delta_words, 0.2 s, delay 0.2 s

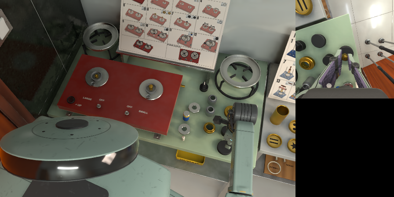R 261 1094 419, 1 100 0, -54 1 -84, 16. Base. Camera 1918, -4 87 49, 100 5 0

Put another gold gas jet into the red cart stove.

R left 77 up 15 away 45 ccw 17 tipleft 1 close 16 B500500500
